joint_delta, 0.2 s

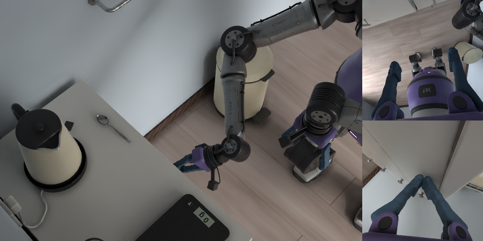R joints 61 36 -83 80 9 -79 9, 660 -344 745, 65 -55 -53, 41 -34 85, 0. L joints 114 -2 -92 65 -68 98 -112, 486 -56 1045, 0 0 -100, 0 -100 0, 100. Torso joints 135. Camera 1092 143 2169, -35 -36 -87, -71 70 -1

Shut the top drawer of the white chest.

R501497501491500507498500 L499499500498500500498500
